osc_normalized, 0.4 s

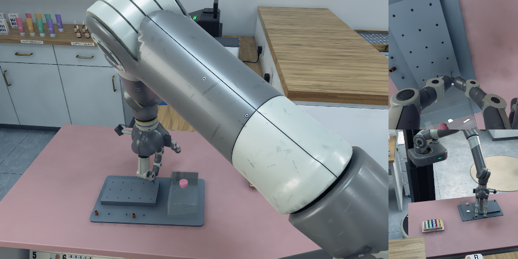R 655 191 72, 6 -4 -100, 82 -57 7, 1, tips 0 -14 175, 30 114 166, 0 10 178, -30 115 165. Base. Camera -74 253 697, 81 -21 -55, -24 -97 1

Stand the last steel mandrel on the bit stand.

[-0.066, -0.343, 0.256, 0.002, -0.004, -0.106, 1.00, 0.000, 0.000, 0.000, 0.000, -0.032, 0.023, 0.000, 0.000, 0.000, 0.000, -0.041, 0.028, 0.000, 0.000, 0.000]
